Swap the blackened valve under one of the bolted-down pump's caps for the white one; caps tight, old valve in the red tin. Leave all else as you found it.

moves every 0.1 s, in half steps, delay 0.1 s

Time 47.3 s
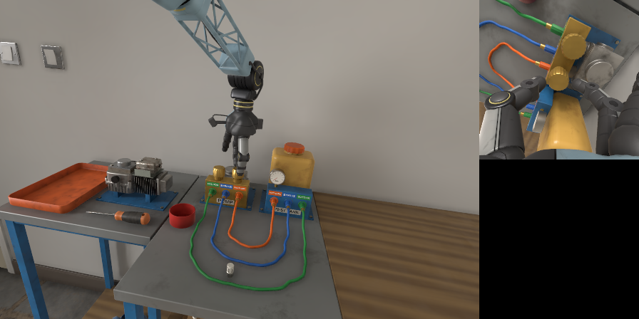C520 R502572440499600500498500600044t500465676i530625657m500533678r470624657e446454351

R498508501500586497500
R497508503499578498500e487492518
R500504500500562500500
R502502499500532500500
hold
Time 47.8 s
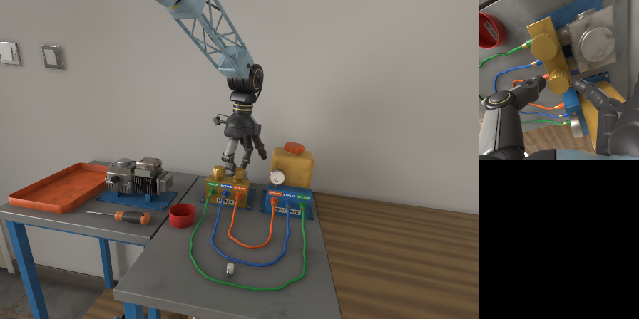C520 R502574440500600499555501583044t500465676i530625657m500533678r470624657e444452355

R498500501500500500500
hold
Rt500503500m500498500
R500498500503498500500t500505500m500496500
R500500500503496500500m500496500
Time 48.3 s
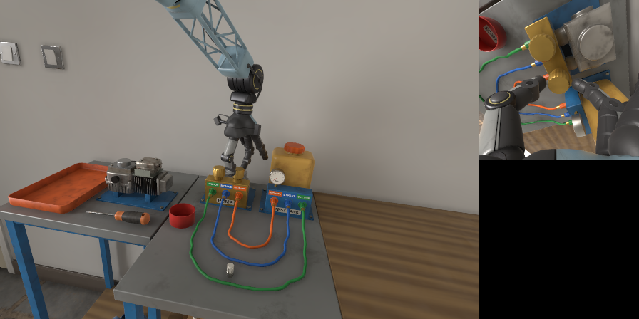C520 R502574441500600499556501583042t500466676i530625657m500532678r470624657e444452355

R500500497502494499500t500505500m500496500
R500500500500492500500t500499500m500496500
R500500500500490500500t500502499
R500500500500478500500t500512496i500495504m500482494r500497502
R499500498500448500500t500523492i500493506m500470488r500494505
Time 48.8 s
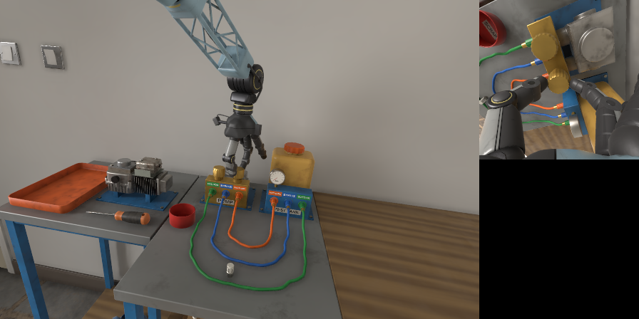C520 R502574440500600501547500588035t500469676i530624657m500527678r470623658e444452354

R499500498500422500500t500527490i500493506m500463483r500493506
R500498500500412500500i500492506m500464484r500492506e517518476
R500498500500410500500i500492506m500463483r500492506
R500498500500410500500i500492506r500492506
R502498499499410498500i500492505r500492505
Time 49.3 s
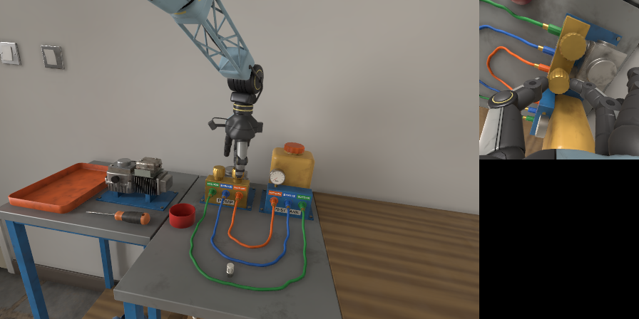C520 R502574440500600501479499598032t500471675i530613666m500527677r470613666e447456349

R502498499499410498500i500492505r500492505e515520480
R502498499500410500500i500492505r500492505
R502498499500412500500i500492505r500492505
R500498500500412500500i500492504
R500498500500414500500e512520483
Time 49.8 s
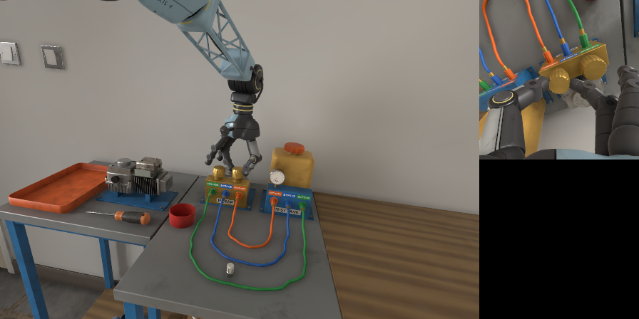C520 R502574440500600500414500551032t500471675i530602673m500527677r470602674e451460345

R500496500500414500500e517530476
R500496500500414500500i500497501
R500496500500414500500
R500496500500414497500e512522483
R499496498502414499500e523552471
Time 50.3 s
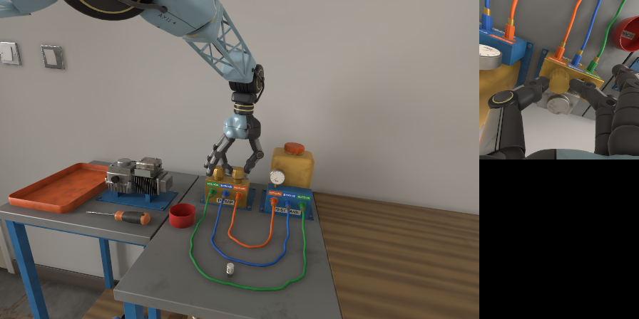C520 R502574440500600500406500466032t500471675i530595676m500527677r470599675e455468339

R499494498500414500500e527580460
R500494500500412500500e525594464
R499494498500434500500e517574476
R499494498502470499500
hold
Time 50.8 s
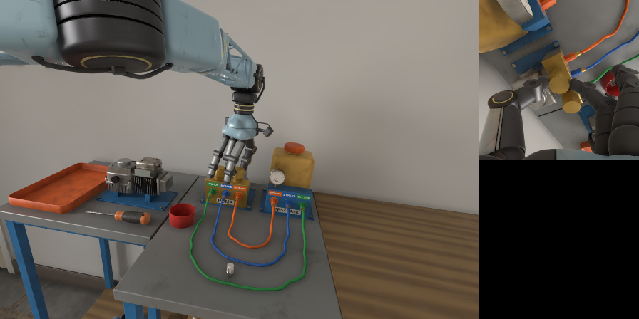C520 R502574440499600501443500418032t500471675i530595676m500527677r470599675e460486332

hold
Rt500524491m500465484
R499492498500502500500t500512496m500482494
R499490498500504500500t500499500m500499500
R499490498500508500500m500501500
R499488498500512500500
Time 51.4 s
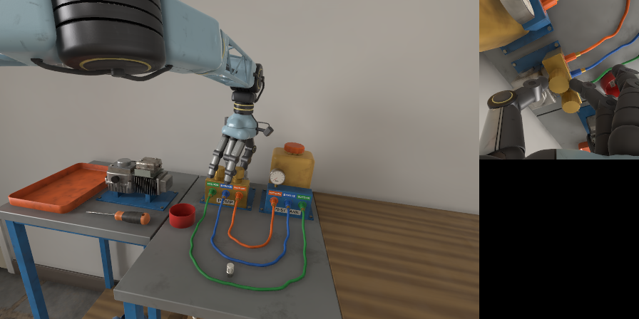C520 R502572440500600501441501419035t500469676i530595676m500528678r470599675e460485332

R499492498500532500500t500499500m500501500e500498497
R498496501500558500500t500498500m500502500e499492506
R498496501500576500500t500496500i500513493m500505500r500511493e490450516
R497492503500584500500t500496500i500517491r500518488e478408530
R497490500500588500500i500517490r500519487e470398539
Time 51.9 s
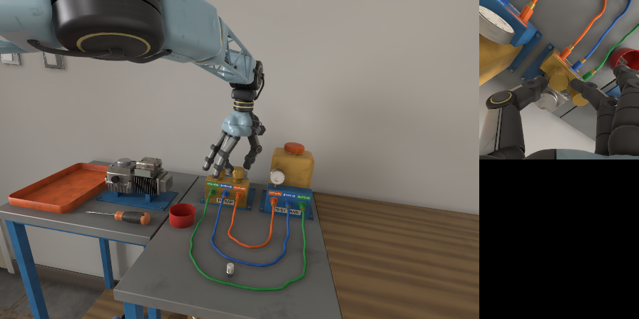C520 R502571440500600501412500453040t500467676i530601673m500530678r470604672e459481333

R500492500501588502500i500515489r500515489e465408543
R502496499501586502500i500513490r500509493
R502496499500586500500r500506495
R500500500498586501500
R500500500500586500500i500503498
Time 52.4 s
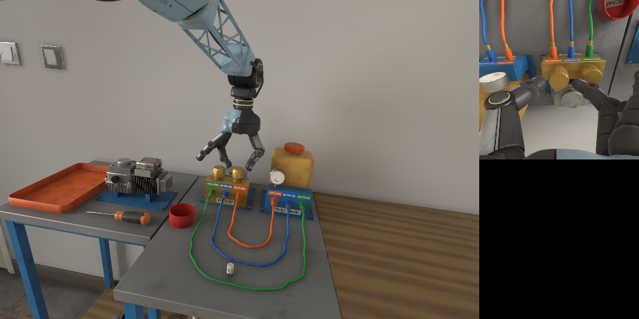C520 R502570440500600500408500540044t500465676i530622659m500533678r470624658e451460343

R498502501500586500500i500502498e492488512
R499502498501586502500
R500504500501588502500
R500506500500588500500i500504496
R497506503500588500500i500505496
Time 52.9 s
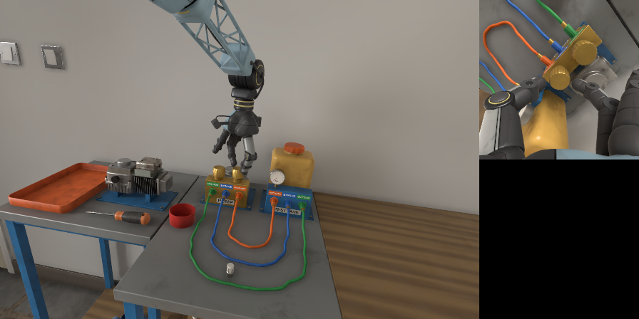C520 R502571440500600501458499591044t500465676i530620661m500533678r470624657e449457346

R498508501500590500500e489490519
R501508502500590500500i500504496
R500508500500586500500i500501499
R498506501500578500500
R498504501500564500500
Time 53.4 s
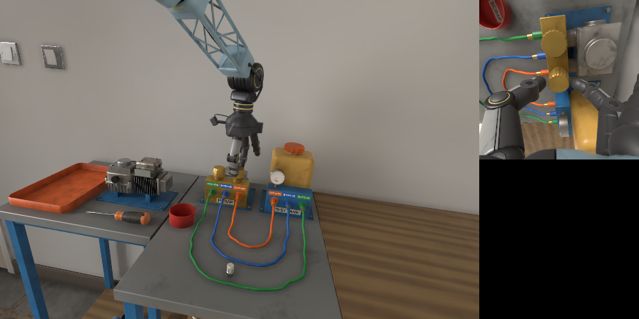C520 R502573440500600500543500590044t500465676i530625657m500533678r470624657e445453353

R500502500500536500500
hold
hold
R500500500
Rt500502500m500498500
R500500500500496500500t500504500m500496500
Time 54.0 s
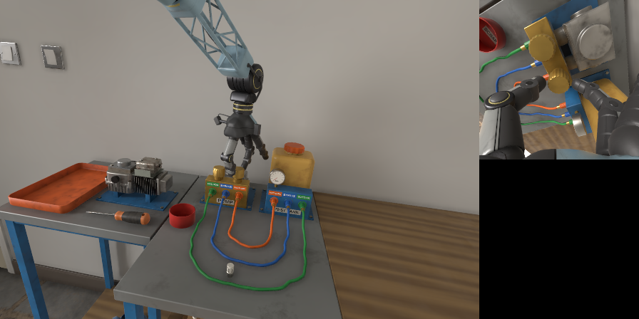C520 R502574440500600500557500582044t500465676i530625657m500532678r470624657e444452354

R500500500500494500500
R500500500500494500500t500504500m500496500
R500500500500492500500t500501500m500496500
R500500500500490500500t500499500m500496500
R500500500500480500500t500507498i500498501m500491497r500499500e508508488
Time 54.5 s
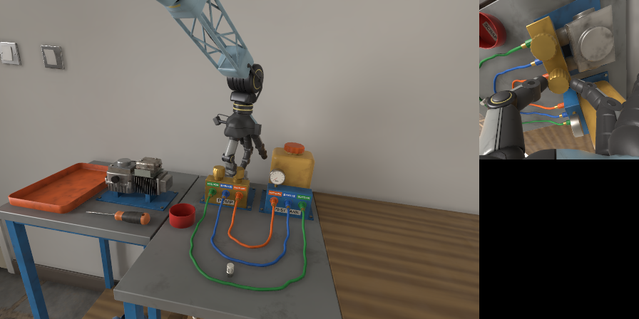C520 R502574440500600500551500586037t500468676i530625657m500528678r470624657e444452354

R499500498500452500500t500517495i500495504m500477492r500496503
R500500497500424500500t500526490i500493506m500465484r500493506
R500498497500412500500t500525491i500492506m500464484r500492506
R502498499500410500500t500525491i500492506m500463484r500492506
R502496499500410500500i500492506r500492506e516520479
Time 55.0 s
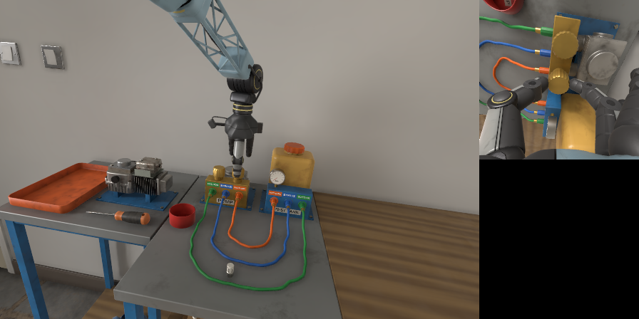C520 R502574440500600500489500599033t500471675i530615665m500527677r470615664e448456349

R502496499500410500500i500492505r500492505
R502496499500410500500i500492505m500463483r500492505
R500496500500410500500i500492505r500492505e512518480
R500496500499412498500i500492505r500492505
R500494500500412500500i500492505r500492505
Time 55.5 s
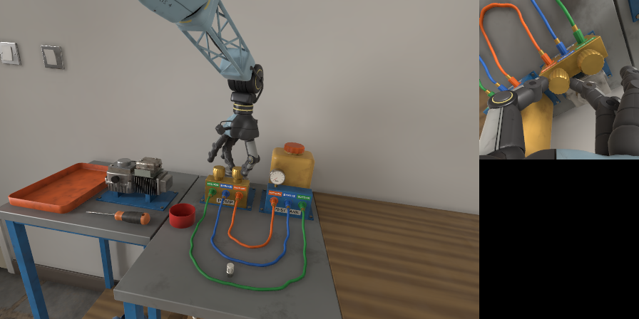C520 R502574440500600500419499559033t500471675i530604672m500527677r470604672e451461344

R500494500500414500500i500493503r500493504e515526477
R500494500502414499500
R500494500502414499500e513522484
R498494501499414498500i500498501
R500500500499414498500e510522490
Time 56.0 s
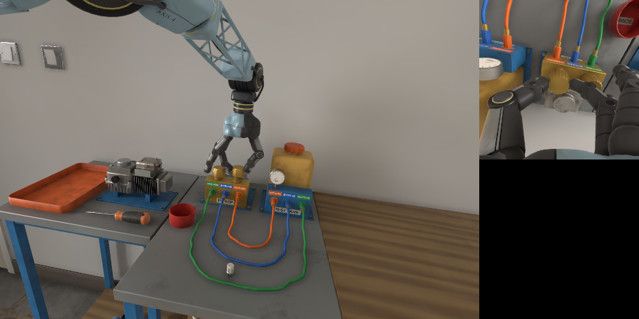C520 R502573440500600501400500491033t500471675i530596675m500527677r470597676e454466340

R500500500500414500500e512530480
R499498498500414500500e521558472
R500498500500412500500e525584464
R502500499500432500500e520578471
R502500499500466500500
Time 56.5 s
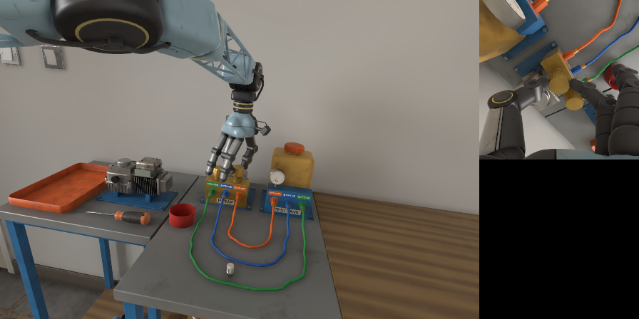C520 R502572440500600500440500420033t500471675i530595676m500527677r470597676e459482333

hold
hold
hold
R500484500
R497466500
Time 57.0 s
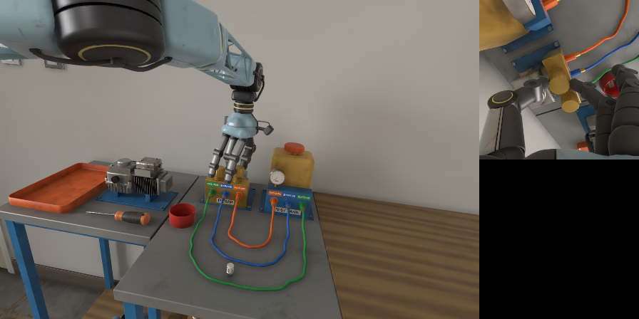C520 R502572440500600500443500418033t500471675i530595676m500527677r470597676e459483333

R494444502e497474497
R493430503e496470498
R494434505
R494452502
R497472503
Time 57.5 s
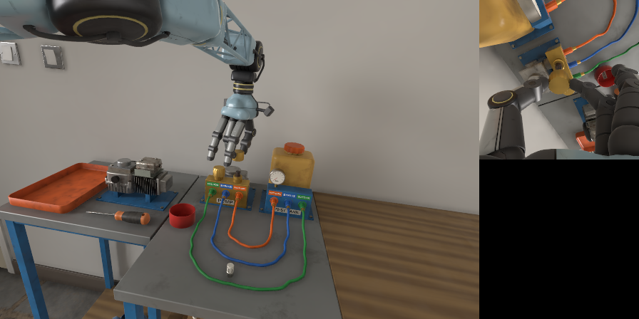C520 R501558440500600500443500418033t500471675i530595676m500527677r470597676e458476332

hold
hold
hold
R492500491500518500500
R487502480500538500500
